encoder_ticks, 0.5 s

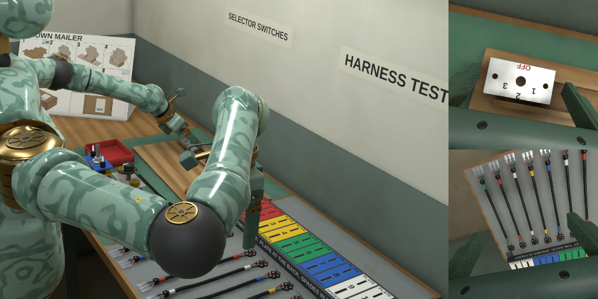R joints 103 72 -80 124 145 -127 98, 381 -322 233, 0 0 -100, 0 100 0, 110. L joints 78 51 -91 60 81 -32 -152, 687 452 38, 69 1 -72, 1 -100 0, 108. Torso joints 332. Base. Camera -77 -1044 764, 47 78 -41, 87 -49 6
3215,2866,1138,3456,3698,605,3166,110,2935,2627,1011,2727,2970,1683,322,108,332,0,0,2048

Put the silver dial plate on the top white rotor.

3215,2867,1138,3456,3698,605,3166,110,2926,2603,1015,2685,2992,1690,291,108,332,0,0,2048
